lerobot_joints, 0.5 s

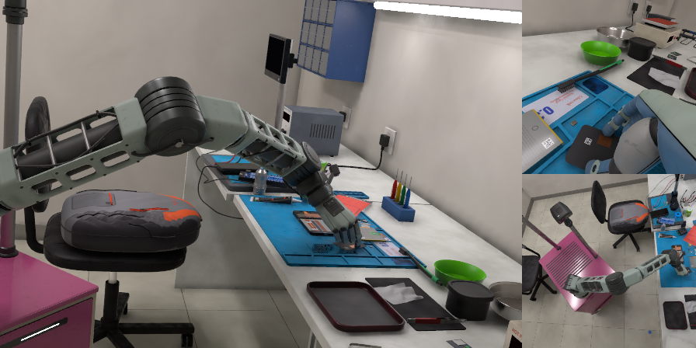R joints -33 57 48 73 88 -65 -40, 801 614 17, 21 45 -87, 90 -44 -1, 21, tips 12 13 104, 13 58 106, 6 37 56, -8 35 50, -18 34 45. Camera 1318 -752 521, -48 84 -25, 85 52 13
{"j1.pos": -33.1, "j2.pos": 56.8, "j3.pos": 47.8, "j4.pos": 72.6, "j5.pos": 88.2, "j6.pos": -64.6, "j7.pos": -39.9, "grip.pos": 26, "thumb_x.pos": 12.0, "thumb_y.pos": 13.3, "thumb_z.pos": 104.3, "index_x.pos": 12.9, "index_y.pos": 57.6, "index_z.pos": 105.7, "middle_x.pos": 5.7, "middle_y.pos": 36.5, "middle_z.pos": 56.3, "ring_x.pos": -8.0, "ring_y.pos": 34.6, "ring_z.pos": 50.0, "little_x.pos": -17.8, "little_y.pos": 34.2, "little_z.pos": 45.2}

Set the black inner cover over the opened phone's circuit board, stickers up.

{"j1.pos": -33.2, "j2.pos": 56.4, "j3.pos": 48.0, "j4.pos": 72.2, "j5.pos": 88.8, "j6.pos": -65.1, "j7.pos": -40.4, "grip.pos": 8, "thumb_x.pos": 12.8, "thumb_y.pos": 19.8, "thumb_z.pos": 103.8, "index_x.pos": 13.0, "index_y.pos": 51.5, "index_z.pos": 104.7, "middle_x.pos": 5.7, "middle_y.pos": 36.5, "middle_z.pos": 57.3, "ring_x.pos": -8.1, "ring_y.pos": 34.5, "ring_z.pos": 50.5, "little_x.pos": -17.5, "little_y.pos": 33.9, "little_z.pos": 45.6}
